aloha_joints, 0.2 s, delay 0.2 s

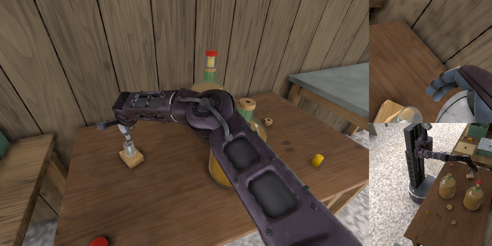R joints 100 0 -119 53 89 -45 47, 659 71 819, 0 0 -100, 97 26 0, 55, tips 12 6 104, 20 74 105, 5 74 105, -8 34 56, -18 33 50. Torso joints 509. Base. Head -13 37. Camera 137 -21 1245, 78 -19 -60, -23 -97 0
[1.743, -0.008, -2.078, 0.929, 1.555, -0.779, 0.817, 0.69, 0.012, 0.006, 0.104, 0.020, 0.074, 0.105, 0.005, 0.074, 0.105, -0.008, 0.034, 0.056, -0.018, 0.033, 0.050, 0.509, 0.000, 0.000, 0.000, -0.235, 0.643]

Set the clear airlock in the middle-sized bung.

[1.735, -0.005, -2.084, 0.934, 1.541, -0.769, 0.829, 0.69, 0.012, 0.005, 0.105, 0.020, 0.074, 0.105, 0.005, 0.073, 0.105, -0.008, 0.034, 0.056, -0.018, 0.032, 0.050, 0.509, 0.000, 0.000, 0.000, -0.235, 0.643]
